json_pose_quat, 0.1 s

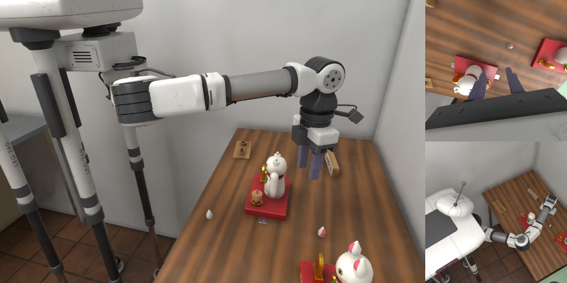R 768 -167 160, 0 0 -100, 42 -91 0, 42. Base. Camera 677 -744 531, -21 86 -47, 98 21 -4
{"arm": {"position": [0.768, -0.167, 0.160], "rotation": [0.000, -0.976, -0.216, 0.002], "gripper": 0.042}, "base": [0.000, 0.000, 0.000]}

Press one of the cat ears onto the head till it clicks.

{"arm": {"position": [0.803, -0.199, 0.116], "rotation": [-0.002, -0.987, -0.159, -0.002]}}
